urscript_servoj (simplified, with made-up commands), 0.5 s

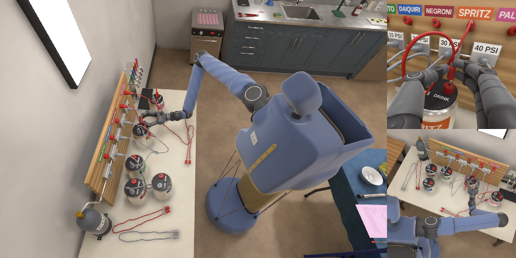R joints 55 77 -120 108 75 -19 149, 691 -600 263, 100 -7 6, -7 -99 8, 9, tips 0 -16 176, 15 14 178, -15 17 178. Torso joints 815. Base. Camera 657 349 1460, -21 -53 -82, -95 29 6
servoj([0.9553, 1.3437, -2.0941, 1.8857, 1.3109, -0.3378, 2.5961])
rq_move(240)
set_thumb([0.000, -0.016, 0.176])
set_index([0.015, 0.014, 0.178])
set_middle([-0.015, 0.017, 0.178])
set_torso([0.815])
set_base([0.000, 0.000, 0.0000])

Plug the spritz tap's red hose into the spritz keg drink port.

servoj([0.8725, 1.3226, -2.0034, 1.8465, 1.2981, -0.3304, 2.6094])
rq_move(255)
set_thumb([0.000, 0.008, 0.163])
set_index([0.015, -0.005, 0.169])
set_middle([-0.015, -0.005, 0.169])
set_base([0.000, 0.000, -0.0005])
